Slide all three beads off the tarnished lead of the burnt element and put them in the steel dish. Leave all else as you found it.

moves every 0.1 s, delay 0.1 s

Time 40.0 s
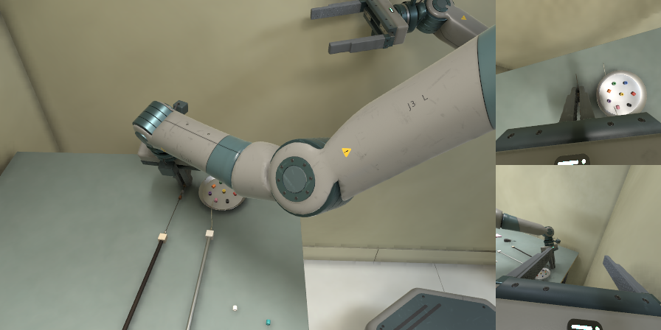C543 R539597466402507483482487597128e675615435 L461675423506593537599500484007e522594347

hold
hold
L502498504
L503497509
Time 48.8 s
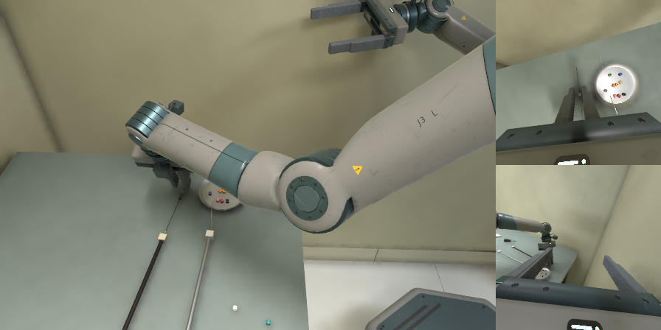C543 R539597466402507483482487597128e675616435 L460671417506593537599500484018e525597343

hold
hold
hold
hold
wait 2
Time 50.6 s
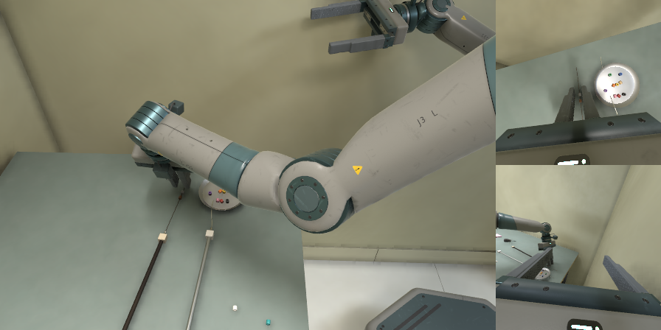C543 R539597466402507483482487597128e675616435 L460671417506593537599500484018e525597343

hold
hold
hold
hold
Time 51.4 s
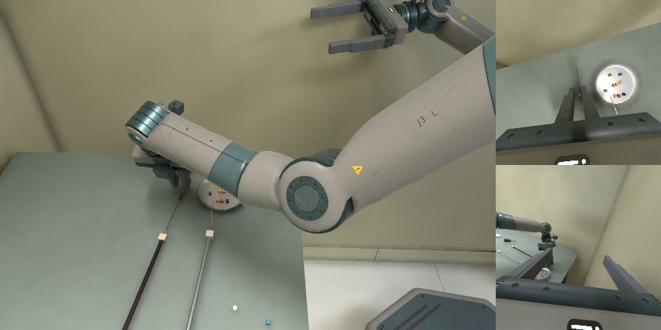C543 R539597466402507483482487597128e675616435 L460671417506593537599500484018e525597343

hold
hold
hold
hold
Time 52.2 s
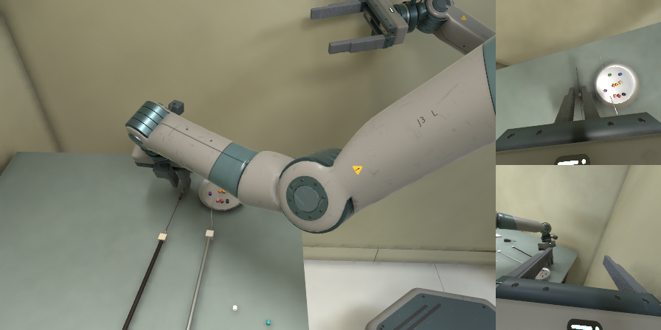C543 R539597466402507483482487597128e675616435 L460671417506593537599500484018e525597343

hold
hold
hold
hold
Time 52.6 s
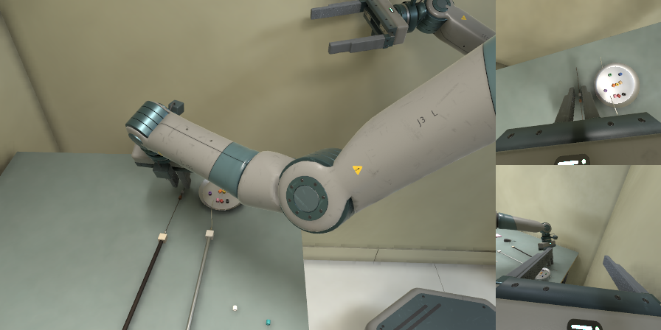C543 R539597466402507483482487597128e675616435 L460671417506593537599500484018e525597343

hold
hold
hold
hold
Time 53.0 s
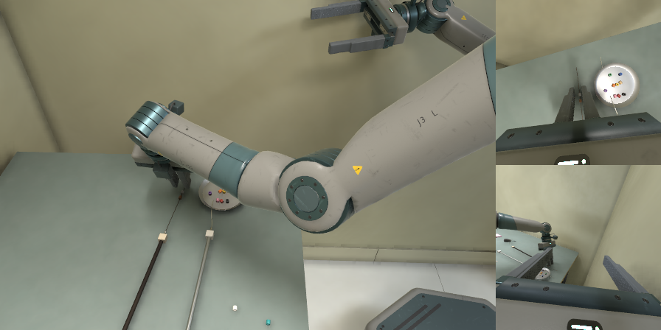C543 R539597466402507483482487597128e675616435 L460671417506593537599500484018e525597343

hold
hold
hold
hold
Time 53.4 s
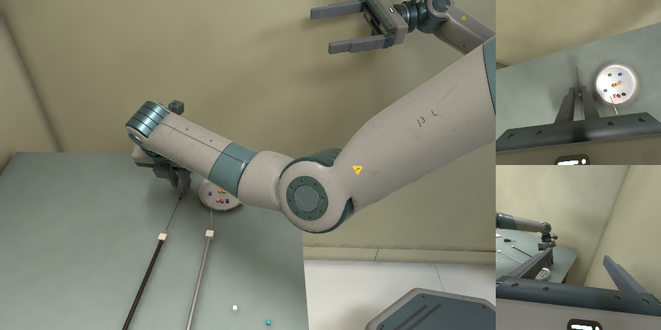C543 R539597466402507483482487597128e675616435 L460671417506593537599500484018e525597343

hold
hold
hold
hold
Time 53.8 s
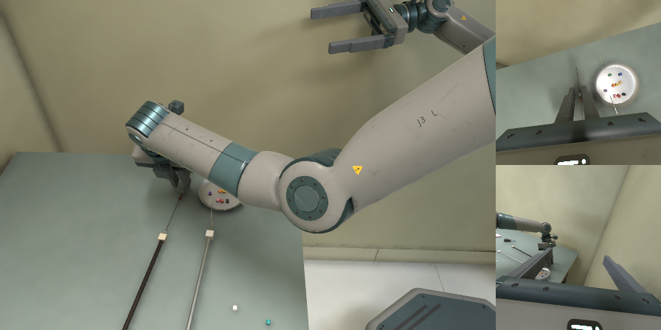C543 R539597466402507483482487597128e675616435 L460671417506593537599500484018e525597343

hold
hold
hold
hold
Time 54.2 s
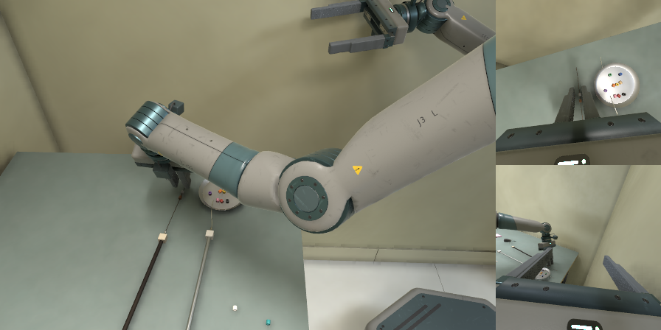C543 R539597466402507483482487597128e675616435 L460671417506593537599500484018e525597343

hold
hold
hold
hold
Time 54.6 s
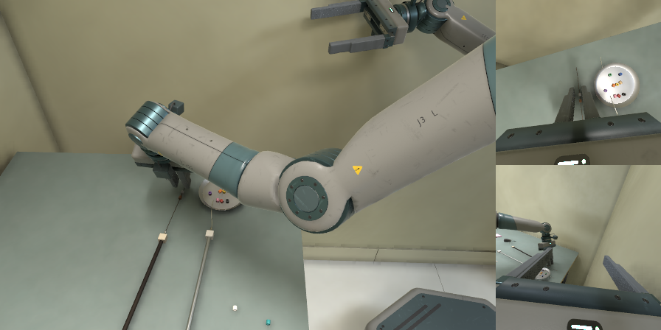C543 R539597466402507483482487597128e675616435 L460671417506593537599500484018e525597343

hold
hold
hold
hold
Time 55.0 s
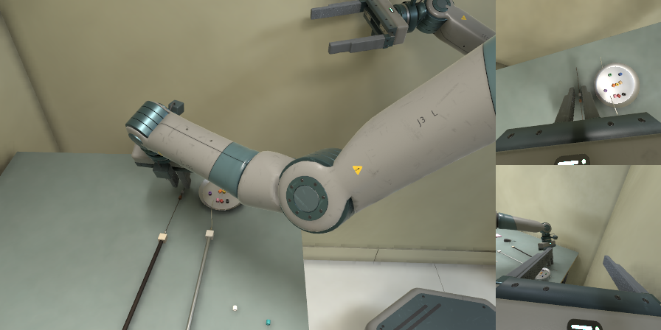C543 R539597466402507483482487597128e675616435 L460671417506593537599500484018e525597343

hold
hold
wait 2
L502503500
L502507500
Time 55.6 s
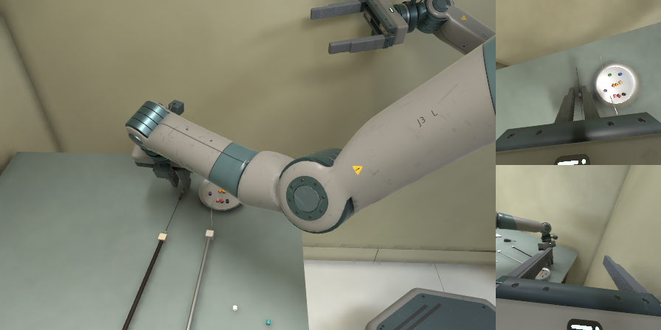C543 R539597466402507483482487597128e675616435 L460671417506593537599500484018e525597343

L502510500
L502510500500501500500
L502507499
hold
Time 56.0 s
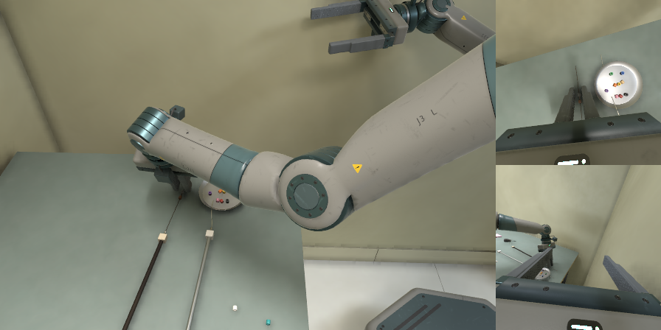C543 R539597466402507483482487597128e675616435 L460675417506593537599500483018e525597345

L501500499500500500500
L501499500500500500497
hold
L501499500500500500497
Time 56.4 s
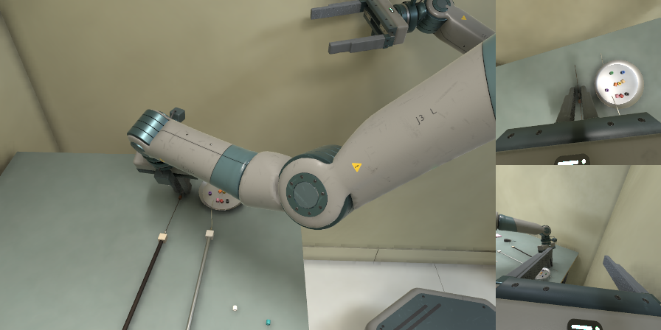C543 R539597466402507483482487597128e675616435 L460675417507593537599500483015e525597345

hold
L501499500500500500497
L501498500
L502498500500500500497
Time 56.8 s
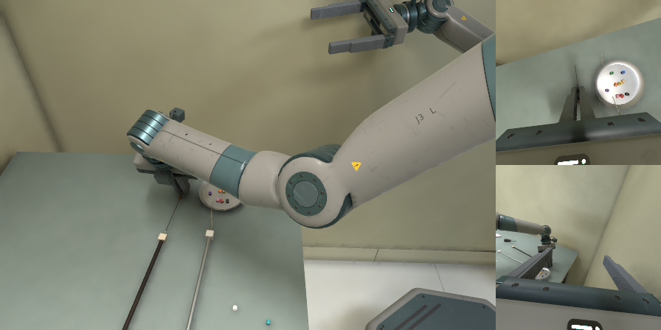C543 R539597466402507483482487597128e675616435 L460675417507593537599500483008e525597345

hold
hold
hold
hold
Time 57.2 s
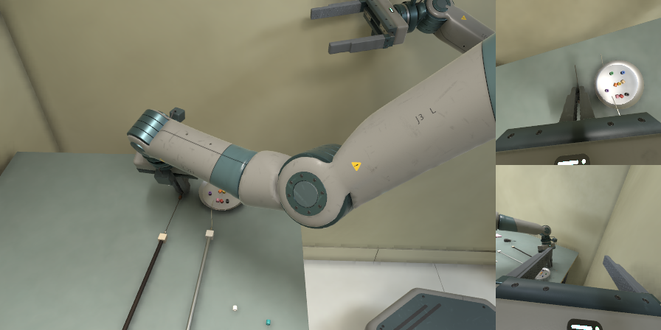C543 R539597466402507483482487597128e675616435 L460675417507593537599500483007e525597345

L502498504
L503497510
L504496518
L505496524
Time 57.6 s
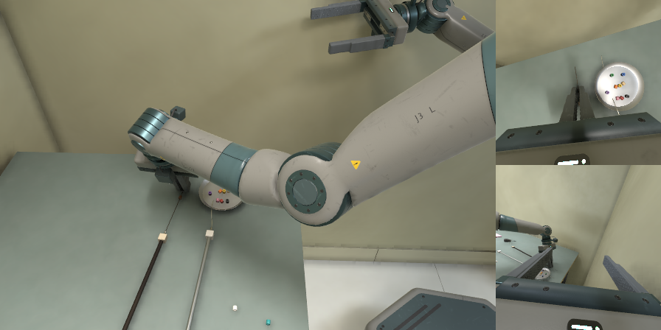C543 R539597466402507483482487597128e675616435 L461675419507593537599500483007e525597346

L506497528
L506497529
L507497530
L506497529
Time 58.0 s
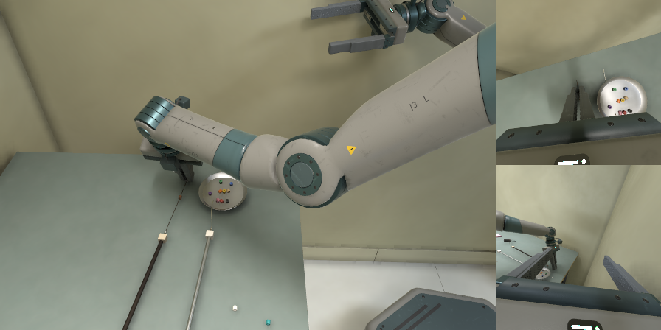C543 R539597466402507483482487597128e675616435 L462674429507593537599499483007e525595355

L507497529
L507495527
L506485521500499501500
L507475513501497501500
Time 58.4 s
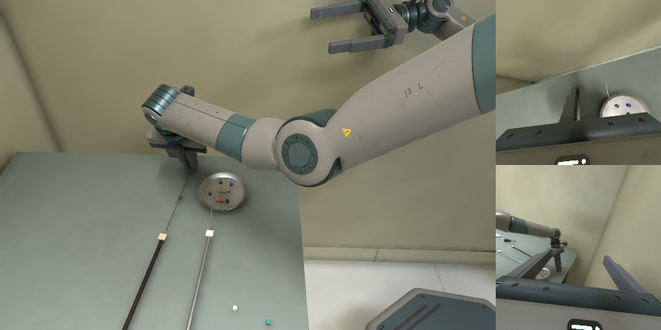C543 R539597466402507483482487597128e675616435 L464673439507593537599499483007e525593362

L511470498502492500500
L516472482504487500500e518525460
L522480465506482499500
L525490455507479500500
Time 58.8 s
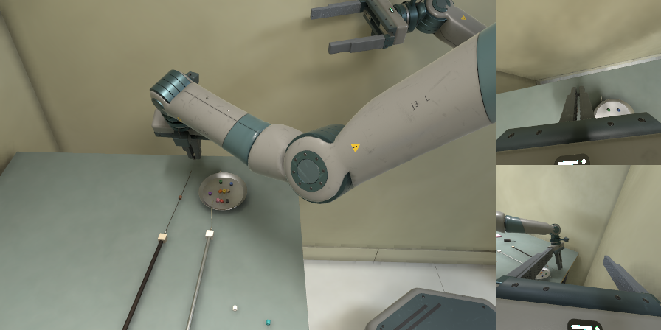C543 R539597466402507482482487597128e675616435 L467665437503592539600500493007e528597356

L526502452506480499500
L524511456505482499500
L519515467504487499500
L514514478503491500500
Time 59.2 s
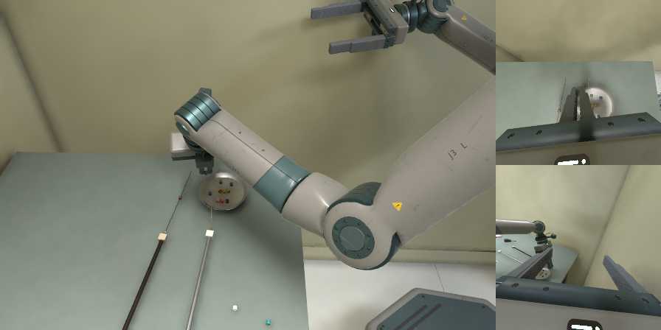C543 R539597466402507482482487597128e675615435 L475666422494589545599500515007e541608337

L508509488
hold
hold
hold
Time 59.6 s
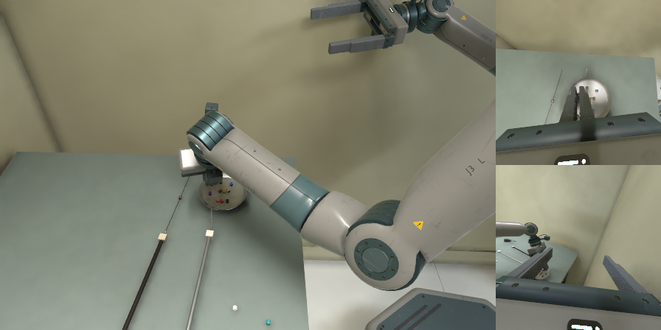C543 R539597466402507483482487597128e675615435 L477669418491588546598499520007e548612332

hold
hold
L501498500
hold
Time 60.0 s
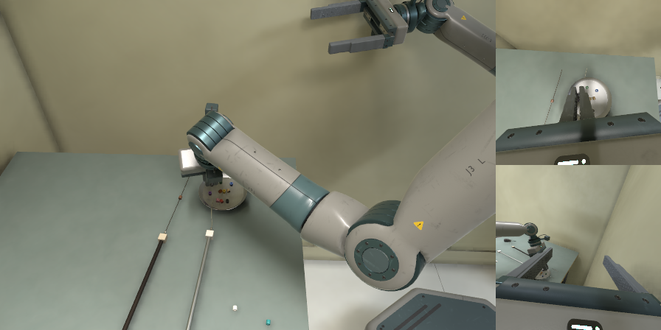C543 R539597466402507483482487597128e675615435 L477669418491588546598499520007e548612332

L501502500
L501506500
L501508500499500499500
L501506501
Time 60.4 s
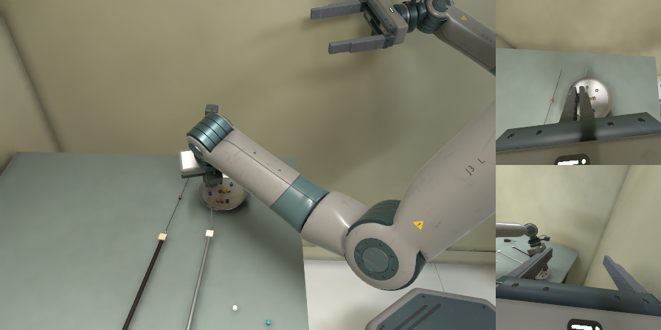C543 R539597466402507483482487597128e675615435 L477671418491588546598499520007e548612332

L501503500
L501501500500500500506
hold
L501499499
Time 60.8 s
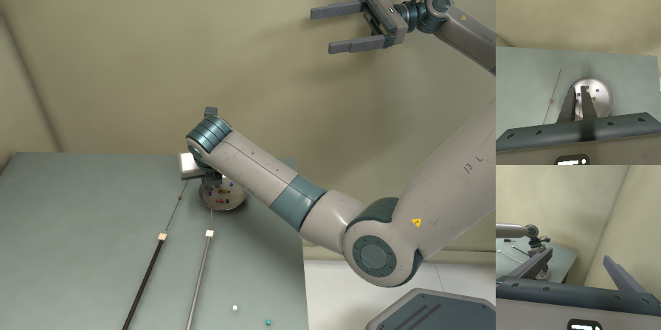C543 R539597466402507483482487597128e675615435 L477672419492589546598499520013e548612333

hold
hold
hold
hold
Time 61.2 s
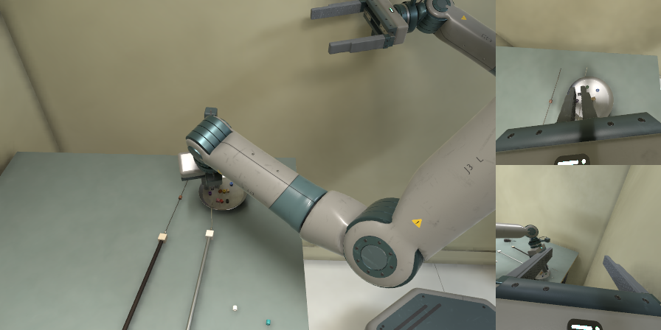C543 R539597466402507483482487597128e675615435 L477672418492589546598499520013e548612333

hold
hold
L501493500
L501486500500500500505
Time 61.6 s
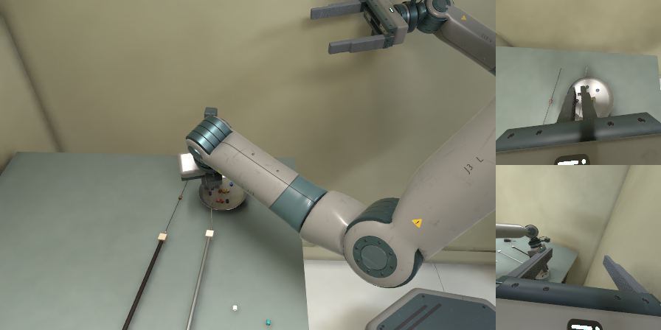C543 R539597466402507483482487597128e675615435 L477672418492589546598499520013e548612333

L498475499
L494469498499503501500e485492497
L487473496498509501500e473486498
L480483494496515500500
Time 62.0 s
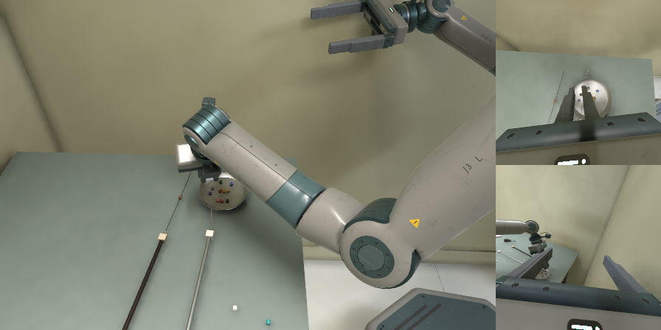C543 R539597466402507483482487597128e675615435 L476665418492589545598499519018e546611332

L474495492495520500500
L471503490494521500500
L471511490495520500500
L473517490495517500500
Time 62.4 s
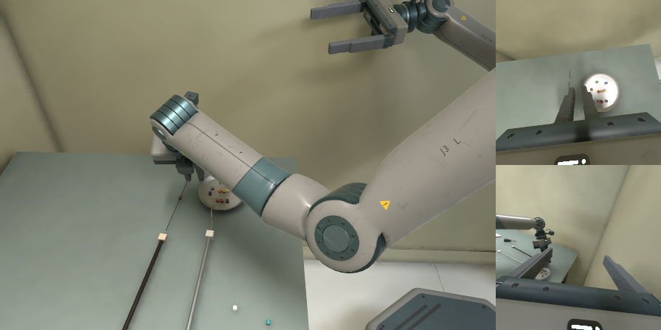C543 R539597466402507483482487597128e675615435 L467664416501591541600500498018e534604333

L478518492497512500500
L485516494498508501500
L492509496499504501500
L498504498
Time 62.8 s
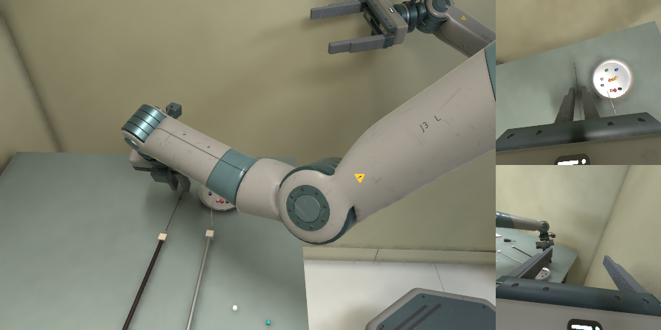C543 R539597466402507483482487597128e675616435 L460670413507592537599499483018e524597340

hold
hold
hold
hold
hold
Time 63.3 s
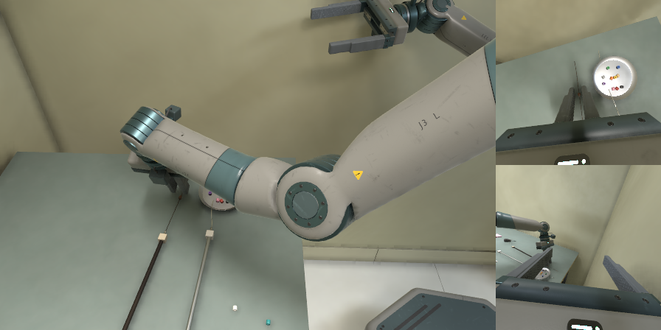C543 R539597466402507483482487597128e675616435 L459671413507593537598500483018e524596340

hold
hold
hold
hold
